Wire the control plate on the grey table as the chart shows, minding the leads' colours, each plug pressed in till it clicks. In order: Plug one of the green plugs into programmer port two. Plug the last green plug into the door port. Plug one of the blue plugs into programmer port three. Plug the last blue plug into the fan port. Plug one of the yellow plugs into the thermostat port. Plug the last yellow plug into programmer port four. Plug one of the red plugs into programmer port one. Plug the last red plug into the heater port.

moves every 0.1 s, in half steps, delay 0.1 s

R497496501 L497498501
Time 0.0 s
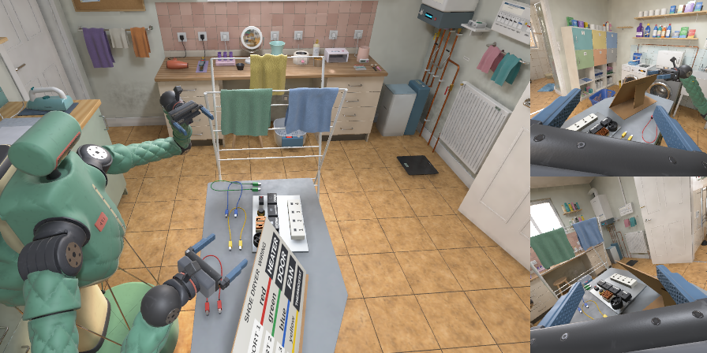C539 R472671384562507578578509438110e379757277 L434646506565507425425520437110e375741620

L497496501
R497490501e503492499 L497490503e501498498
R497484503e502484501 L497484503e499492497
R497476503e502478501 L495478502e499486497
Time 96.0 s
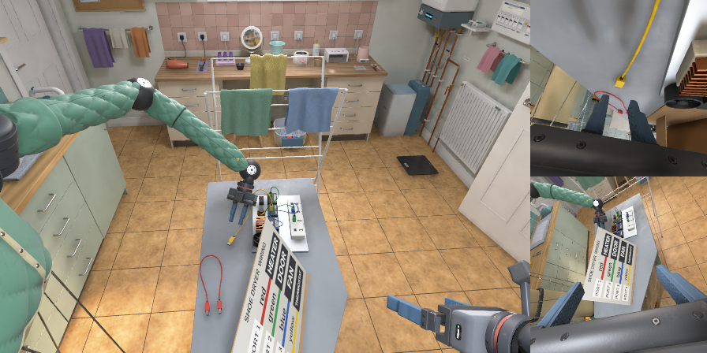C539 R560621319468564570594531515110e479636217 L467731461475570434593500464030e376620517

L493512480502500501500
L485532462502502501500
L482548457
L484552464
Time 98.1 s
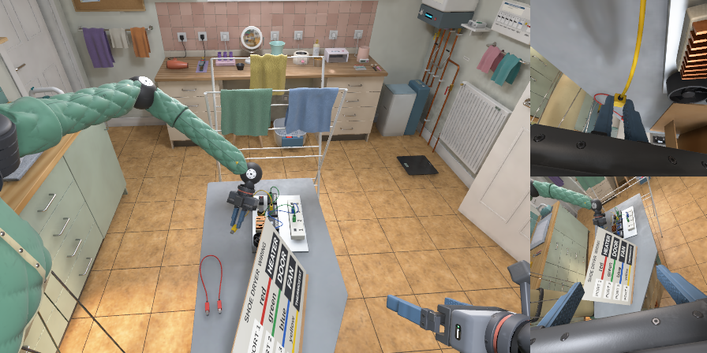C539 R560621318468564570594531514110e478636217 L468728457472580447588500453016e378618517

L548448542537534476500
L551452545536534473500
L558454550535534471500
L559460548533532470500
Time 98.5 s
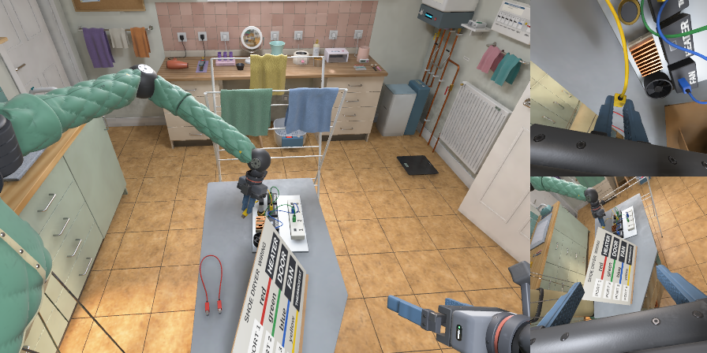C539 R560621319468564570594531515110e479636217 L479717467480595478574500433016e382608517

L563466548530532467500
L567468547529532464500e524484492
L567474547528534461500e515488495
L567478547524534460500e508498497
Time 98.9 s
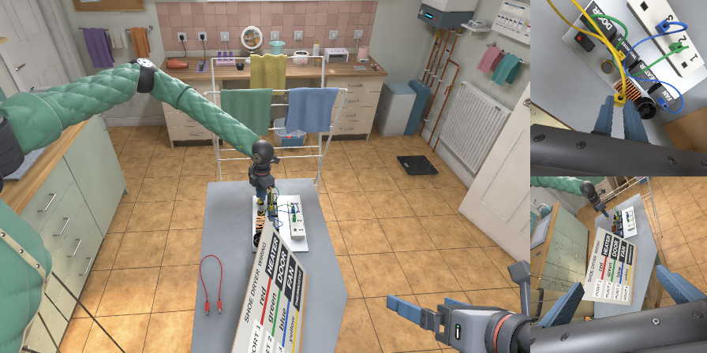C539 R560621319468564570594531515110e479636217 L494710478502600502555501417016e383603517

L564484544520534459500e503504499
L565490542519534456500e503510499
L561494536515534454500
L559498531514534454500
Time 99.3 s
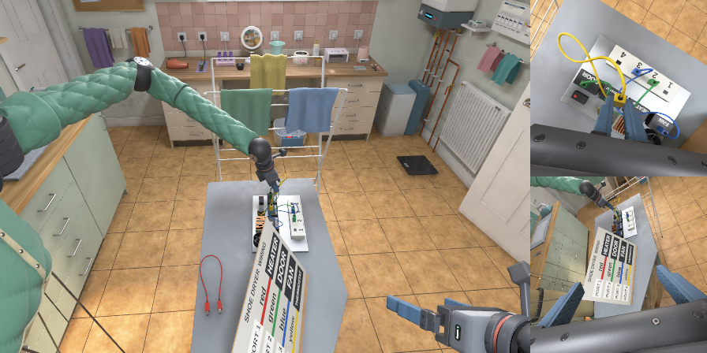C539 R560621319468564570594531515110e479636217 L508707488534593512533501406016e380602518

L553508529510536452500
L548520525506534455500
L542548525505526464500
L534570517502516477500e540558479
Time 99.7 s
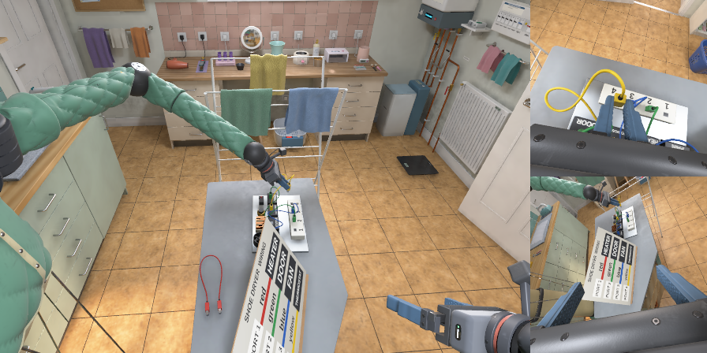C539 R560621318468564570594531514110e479636217 L520711495564577506508501400016e376607519

L520572510501508487500e543552478
L507558503e538540480
L496532499e529526486
L495508496
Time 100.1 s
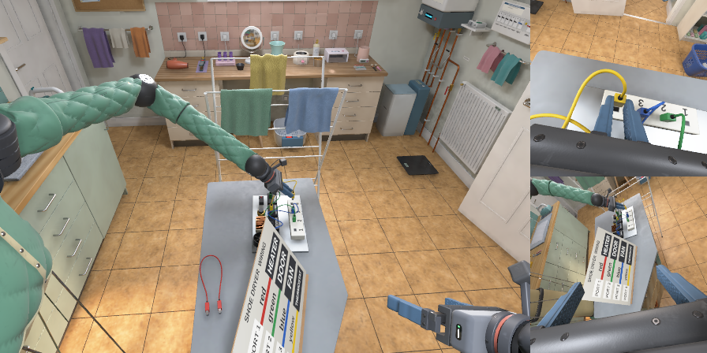C539 R561621319468564570594531515110e479636217 L525725497570571503503501400016e379616517

hold
hold
hold
hold
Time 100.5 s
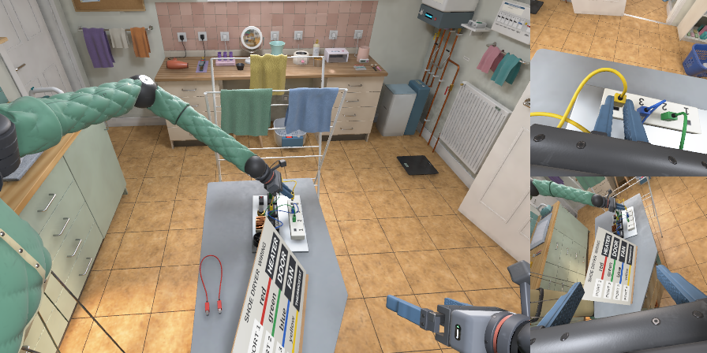C539 R560621318468564570594531515110e478636217 L524725497570571503503501400016e379617517

hold
L497500497
hold
hold
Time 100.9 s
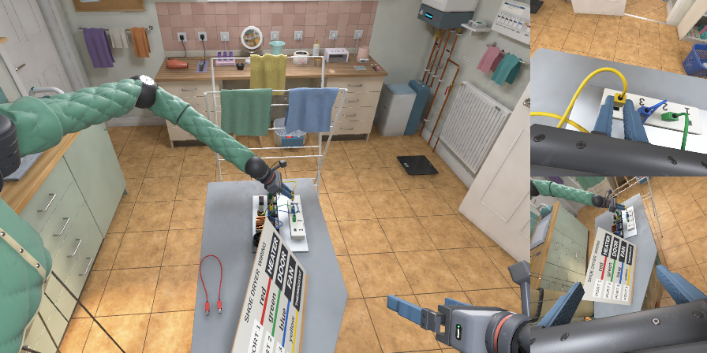C539 R560621319468564570594531515110e479635217 L524726497570571503503501400016e380617517

hold
L497502497497500501500
L497510497
L499514497
L497514497
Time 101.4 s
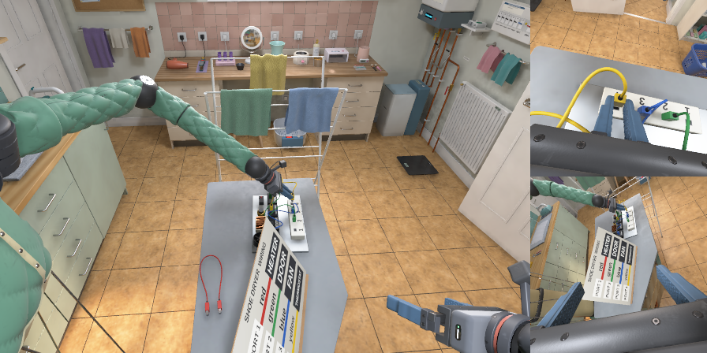C539 R560621318468564570594531515110e479636217 L524727497570572502503500400016e380618516

L497510497
L497508497
L497506497
L497506497
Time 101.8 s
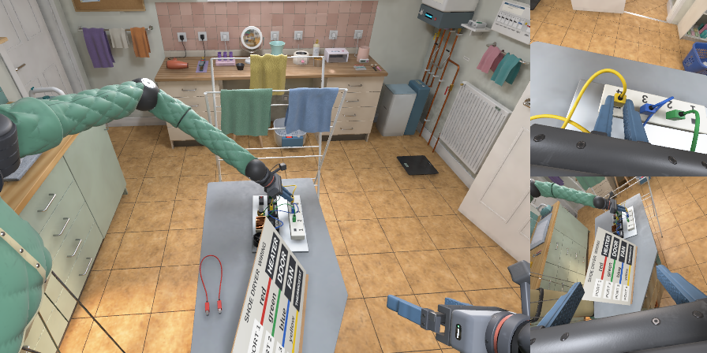C539 R560621319468564570594531515110e479635217 L524730497570572502503500400016e381620516

L497508497
hold
hold
L498500495
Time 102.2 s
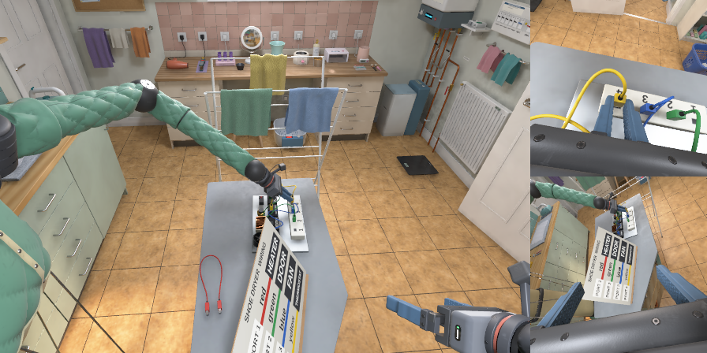C539 R560621318468564570594531515110e479635218 L524730497570571502503500400016e380621516

L498492495
L500490496
L501492496
L500498496
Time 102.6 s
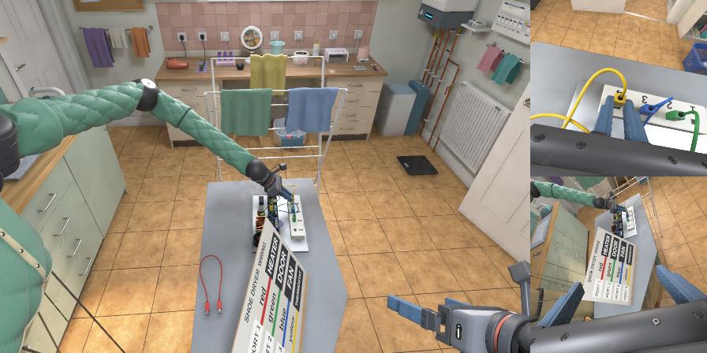C539 R561621319468564570594531515110e479636218 L525730497570572502503500400016e381620516

L497502497
L497506497
L497506497
L499506497
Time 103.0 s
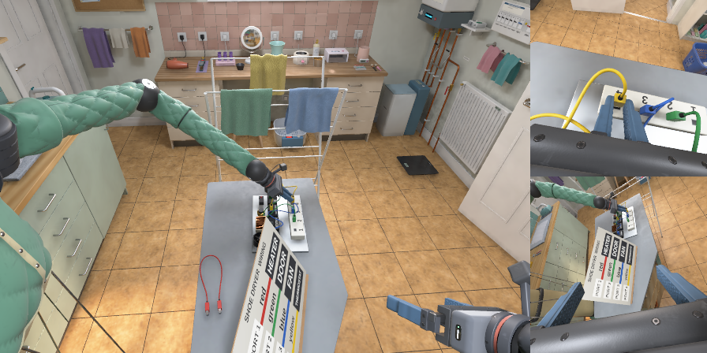C539 R560621318468564570594531515110e479635217 L525730497570572502503500400016e381620515

hold
hold
L499498497
L497492497
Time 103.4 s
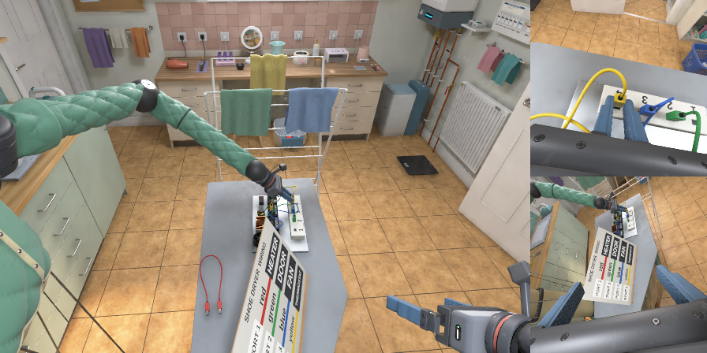C539 R560621318468564570594531515110e479635218 L525730497570571502503500400016e381621515

L493490497
L489492496
L491496496e524496492
L493502497e530500490
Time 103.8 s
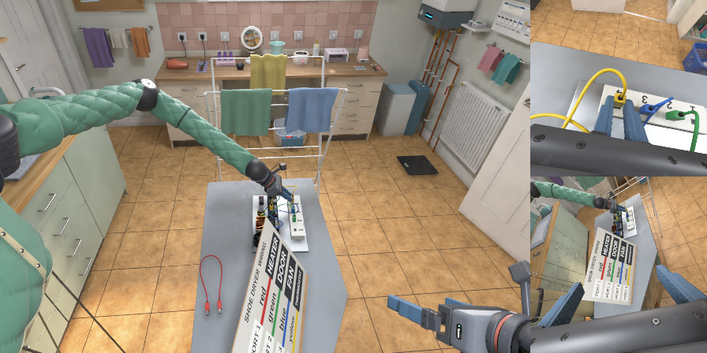C539 R560621319468564570594531515110e479636217 L524730497570572502503500400016e380620516

L497506497e530508488
L499508497e526512489
L499506497e526510489
Le523506490
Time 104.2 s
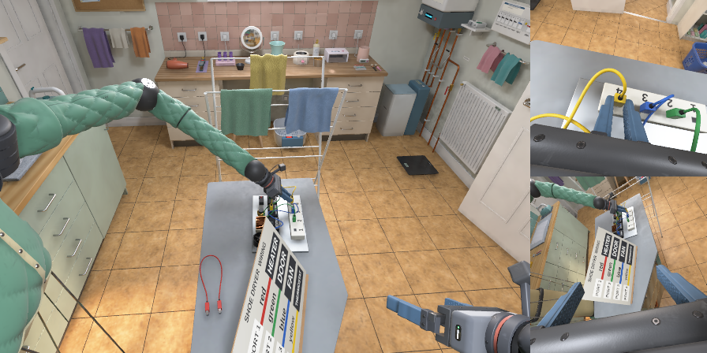C539 R560621318468564570594531515110e479636217 L524731497570572502503500400016e381620516

hold
hold
L496506499
L496510499
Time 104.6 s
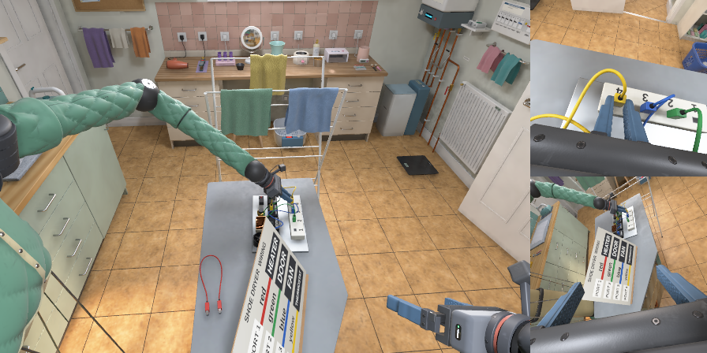C539 R560621319468564570594531515110e479636217 L524731497570571502503500400016e381620516

L496514499
L497512497
L496514499
L496516499
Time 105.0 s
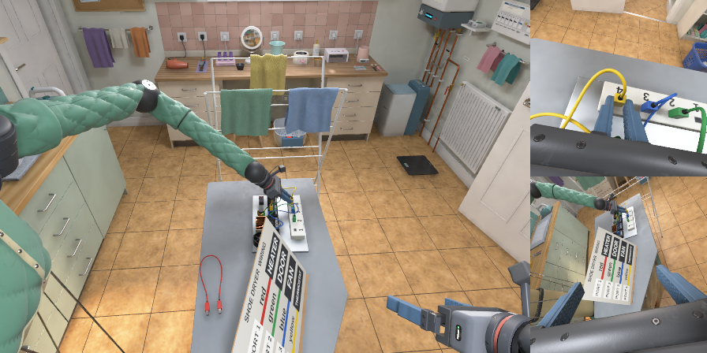C539 R560621318468564570594531515110e479635218 L524732497570571502503500400016e381621515

hold
hold
hold
hold
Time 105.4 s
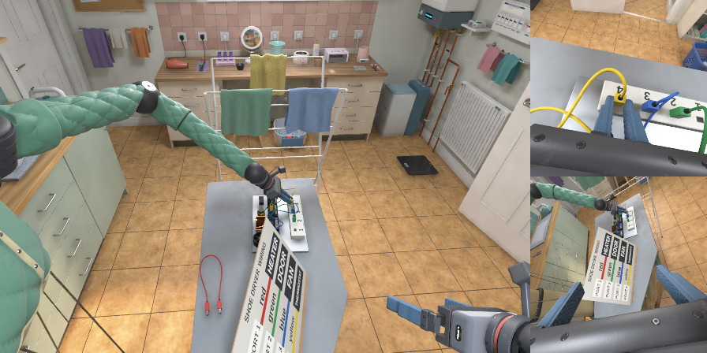C539 R560621318468564570594531515110e479635218 L524733497570571502503500400016e381622515

hold
L496502499
L496498499499500502514
L496496499
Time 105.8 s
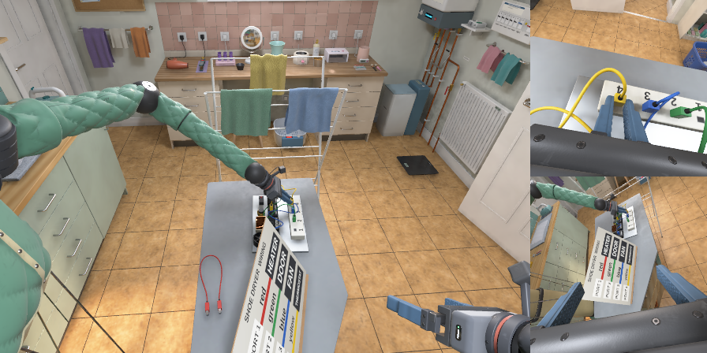C539 R560621318468564570594531515110e479635218 L524733497570571502503500400016e381622515

hold
hold
L493492495
L478476496
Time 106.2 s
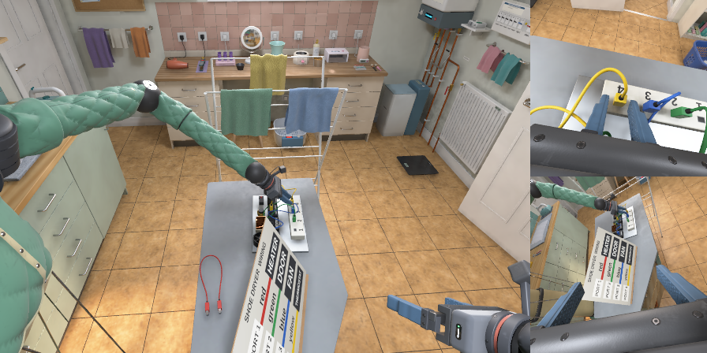C539 R560621319468564570594531515110e479636217 L524733497569572502503500400030e382621515

L461458496
L441438497500500506500
L433428496501500515500
L443430497500500528500e491436512
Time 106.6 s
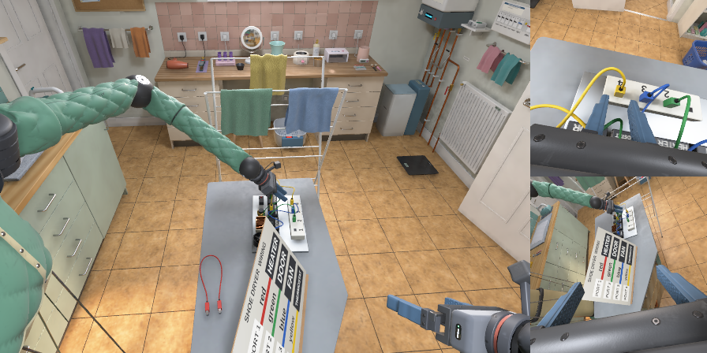C539 R560621319468564570594531515110e478636217 L516726497568573502503500400030e374616519

L459444495498500538500e519452501
L468444494498500544500
L468430494499502547500
L465412495498502540500
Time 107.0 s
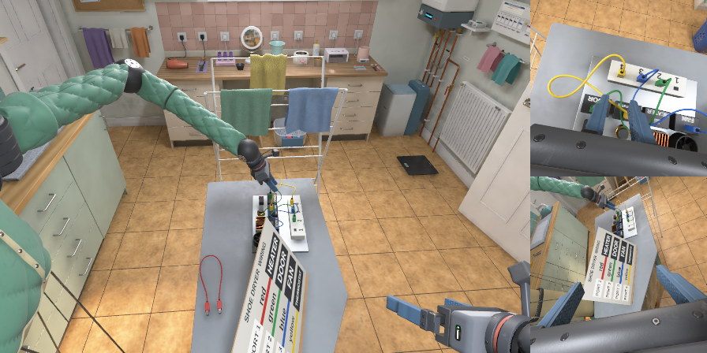C539 R560621318468564570594531514110e479636217 L506712496548588502504500400030e370604521

L461392496498500523500
L460390498e476466508
L465402497501500503500
L478428496
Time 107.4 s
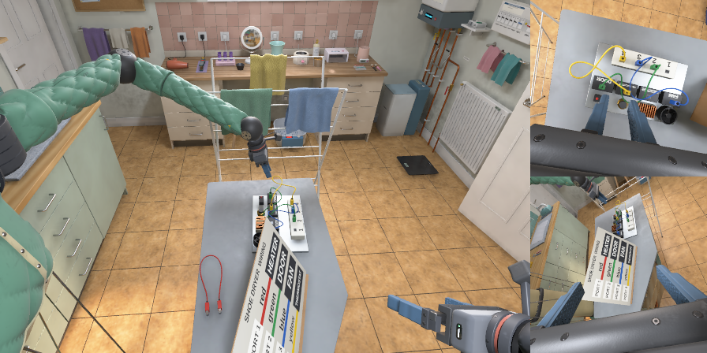C539 R560621319468564570594531515110e479636217 L499692496532595501503499400030e364595523

L491466496
hold
L503498499
hold
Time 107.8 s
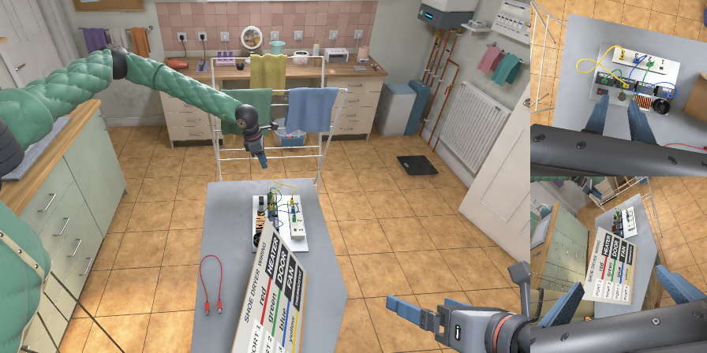C539 R560621318468564570594531514110e479636218 L496683496531595501503500400030e360593524

hold
hold
L493492497
L493490497
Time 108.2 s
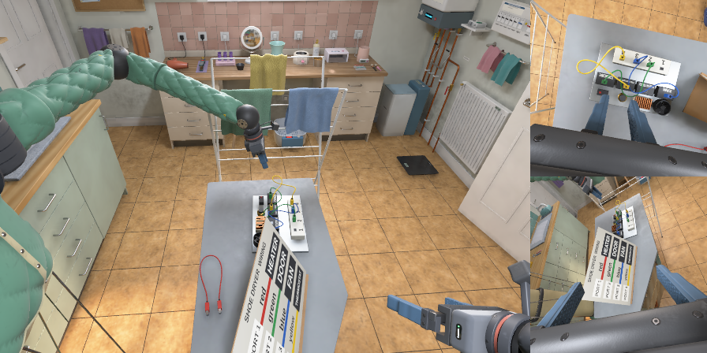C539 R560621319468564570594531515110e479636217 L496684496531595501503500400030e360593524

hold
hold
hold
hold
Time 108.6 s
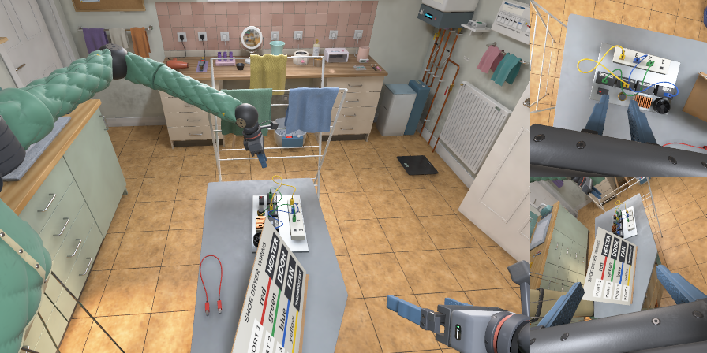C539 R560621319468564570594531515110e479636218 L495683496531595501503500400030e359593524

L485494473
L470492445499498502500
L454494420500490506500
L445496404499482513500
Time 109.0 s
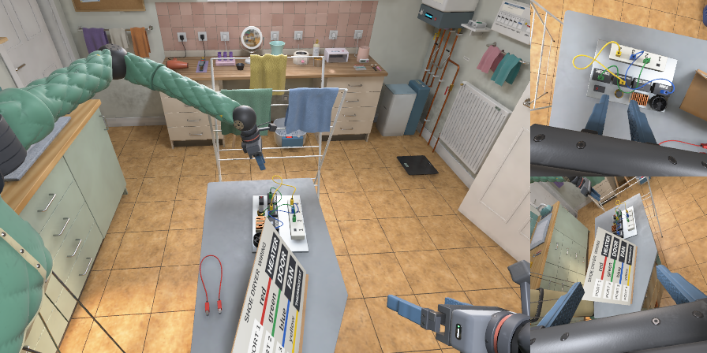C539 R560621319468564570594531515110e479636217 L493683490530595501504500400030e358593524

L438498393497474520500e544496491
L438502393495466524500e558494488
L442506400494462528500e566492485
L442510400491460529500
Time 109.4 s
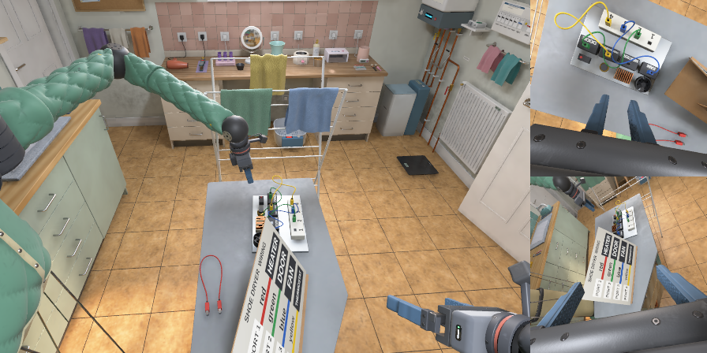C539 R560621318468564570594531515110e479635217 L481683469518598503522499403030e362592523

L443512403488458530500
L443516403487458529496
L443522403483456528500
L444526406481456527500e551516485
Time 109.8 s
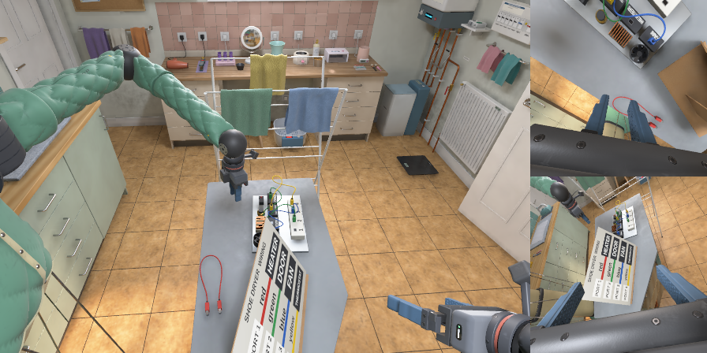C539 R560621319468564570594531515110e479636218 L469686448497600498551500414026e372593521

L451530406477456526500
L455532410476456523500
L457540413474454522500
L461542418473454520500
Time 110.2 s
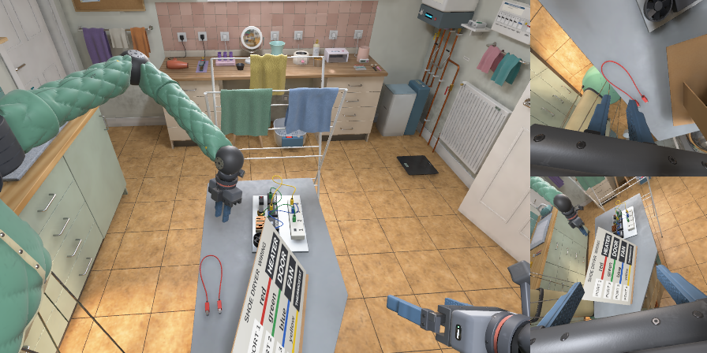C539 R560621318468564570594531515110e479636218 L458693429482596479577500436026e378597519

L466546422470454516500e508540495
L472548427470454512500e501542496
L478552434469452509500e493550497
L483554440467452509500e488552498
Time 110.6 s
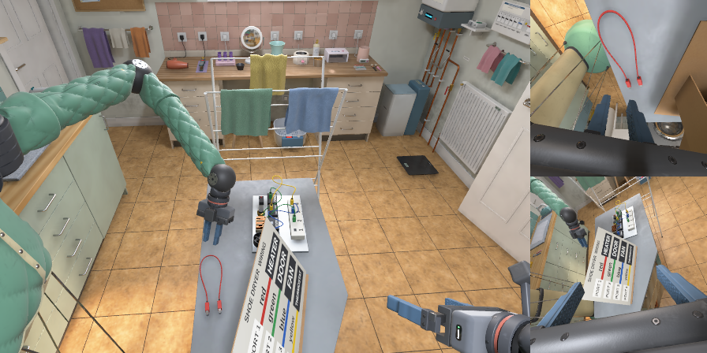C539 R560621318468564570594531515110e479636217 L451703412482587453594500465026e377605519

L487556444464452503500e484556496
L490562447465452502500e485560494
L493570450470458499500
L496578449477466498500
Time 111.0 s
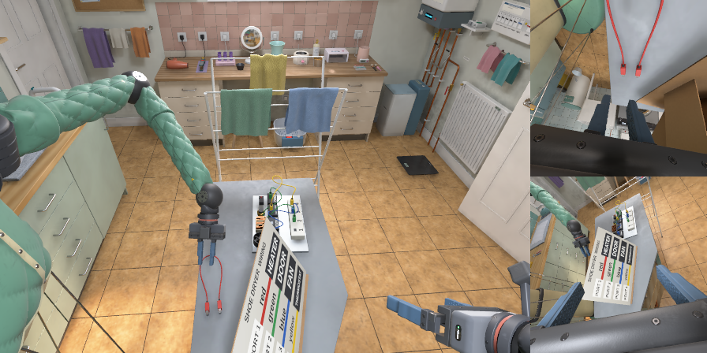C539 R560621318468564570594531515110e479636218 L448715399499571430600500499026e372616519

L499570459486480497500
L501554468
L502526484
L498508493
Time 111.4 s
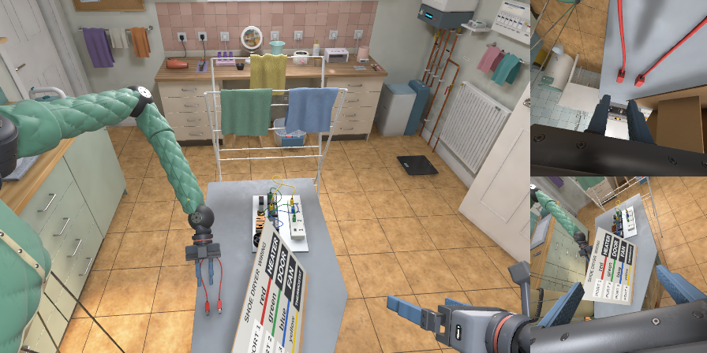C539 R560621319468564570594531515110e479635218 L448730391511563423599500515026e374628516

hold
hold
L498498499
hold
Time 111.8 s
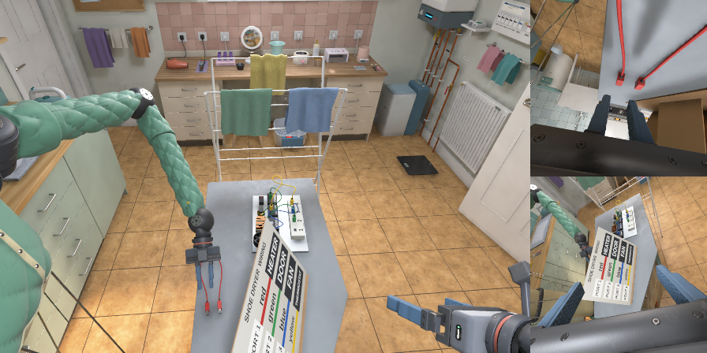C539 R560621318468564570594531515110e479636218 L448731390512563423599500515026e375628516

L501500498
L503502499
hold
L498498499
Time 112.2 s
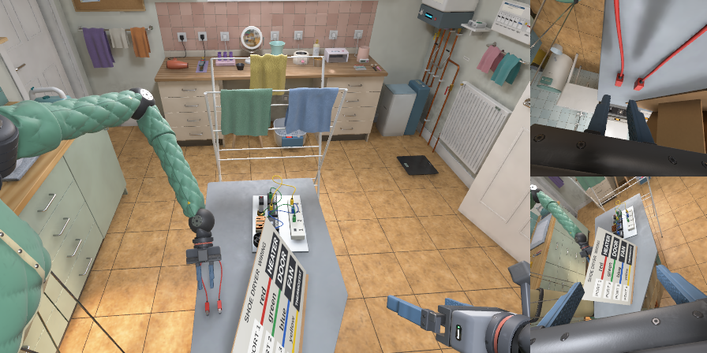C539 R560621318468564570594531515110e479635218 L449732390512563423599500515026e375629515

hold
hold
L498512482500496500500
L500528466500494500500
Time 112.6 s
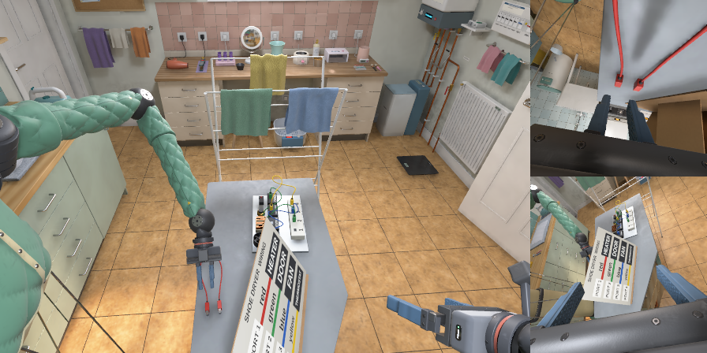C539 R560621318468564570594531515110e479635218 L449732390512563423599500516026e375629515

L501542460500494500500
L500548466502494501500
L498536478
L498520489
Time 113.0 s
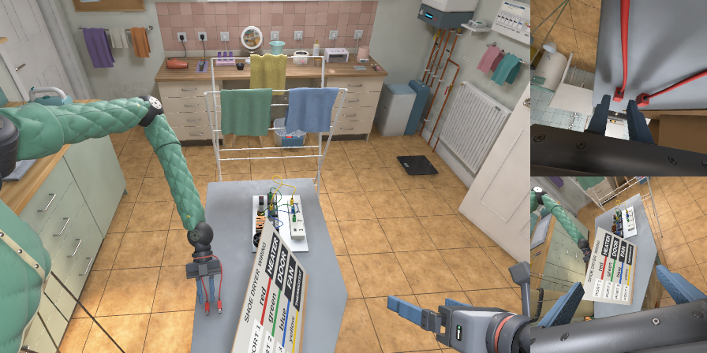C539 R560621318468564570594531515110e479635218 L449742383515563424598501520026e383634511

hold
L496500499
L498498499501500498474
hold
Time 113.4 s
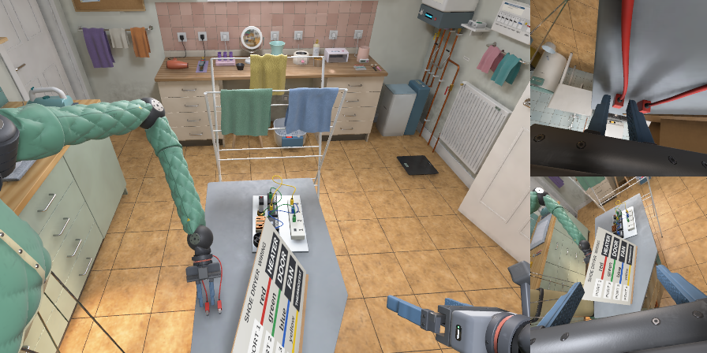C539 R560621318468564570594531515110e479636217 L449744382515563424598500520026e384636510

L499498497500500500500
hold
hold
hold
hold
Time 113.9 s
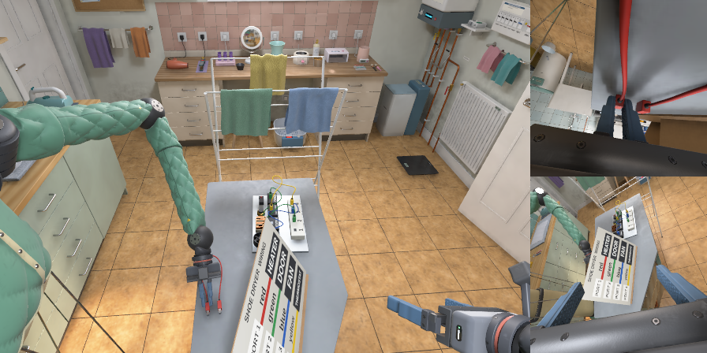C539 R560621318468564570594531515110e479635218 L449744382516563424598500520012e384636510

hold
L496496499
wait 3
L497472507
L494448521502500501500
L492432548510502502500
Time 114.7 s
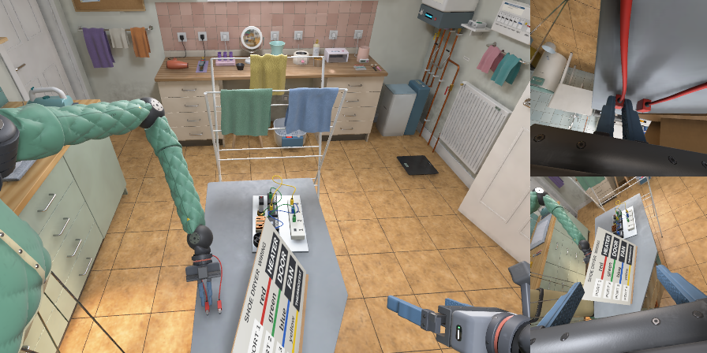C539 R560621318468564570594531515110e479636218 L449742383516563424598500520012e383634511

L492428576520502503500
L495432597528504506500
L497444604534504507500
L500450611538504508500
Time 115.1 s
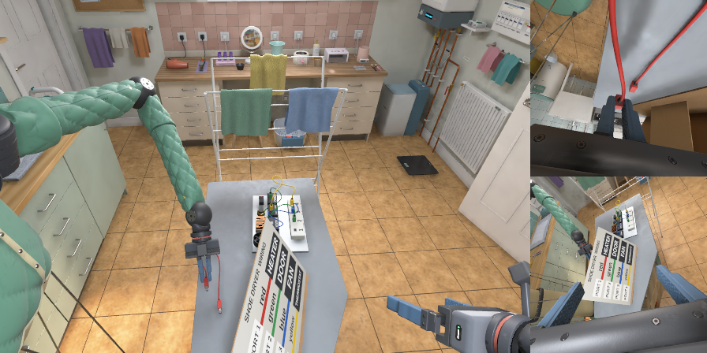C539 R560621318468564570594531515110e479636217 L448728398513572432598500519012e376617518

L507454616540504507500e473442513
L513460616540506507500e484450509
L520462621540506507500e487460506
L525466619540504507500e499466502
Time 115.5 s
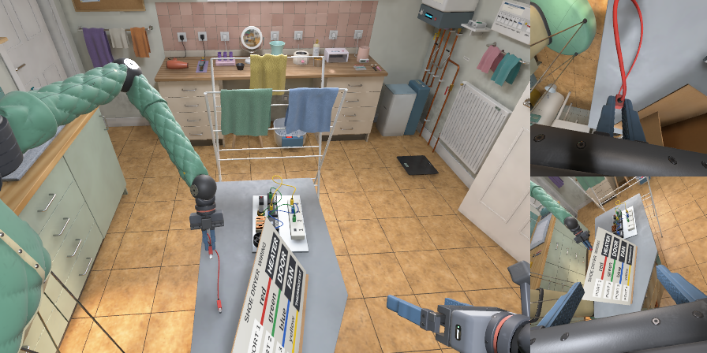C539 R560621318468564570594531514110e479636218 L450718423508589455599499516012e366603522

L531468619543504506500e511468500
L541470616543506506500e530472494
L551472612543506506500
L564476606547504505500
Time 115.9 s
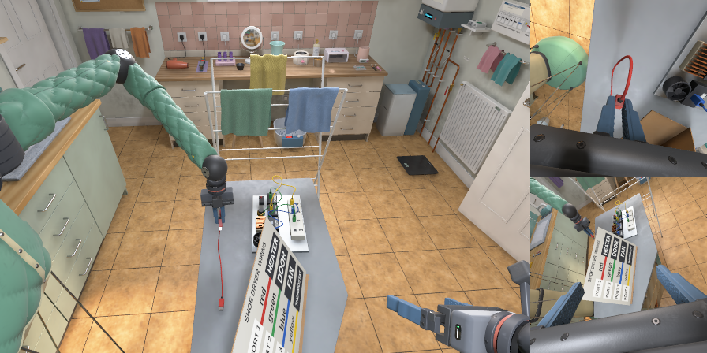C539 R560621319468564570594531515110e479636218 L456712449502598482599500512012e364596523

Re507498516 L574480597549504506500e581498480
L585484580550506504500e600506470
L594490562550506504500e624500458
L605494540551506502500e646494445
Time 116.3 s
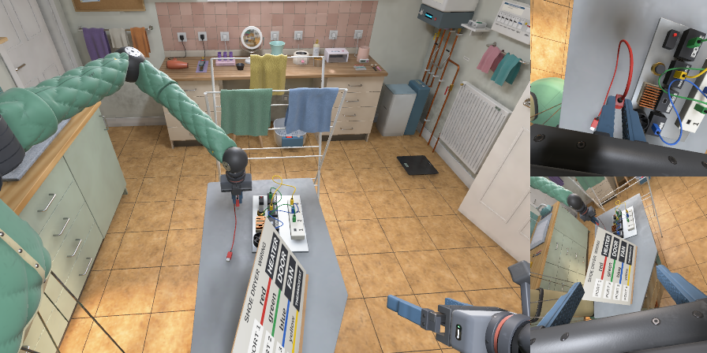C539 R560621319468564570594531514110e479636218 L472708470498599516600500509012e376594520

L611500519551506502500e660498429
Re507498516 L611506496547506501500e662510414
Re507498516 L614512475540504501500e652536406
L611522457532504501500e635562404
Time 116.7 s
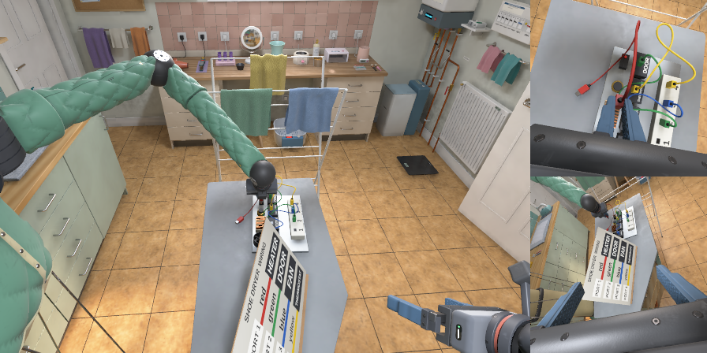C539 R560621319468564570594531515110e479636217 L495709476497587549600500505012e405593508

L603532445522504500500
L595542436
L581546435
L551550451
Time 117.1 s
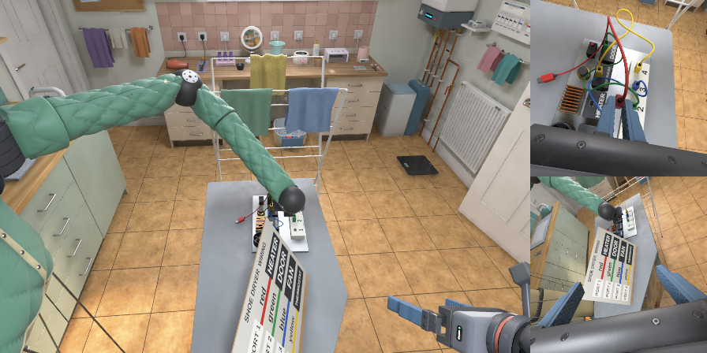C539 R560621318468564570594531515110e479636217 L518716466497578563600501504012e429603490

L527546470
L510528485501500498500
hold
L498498499
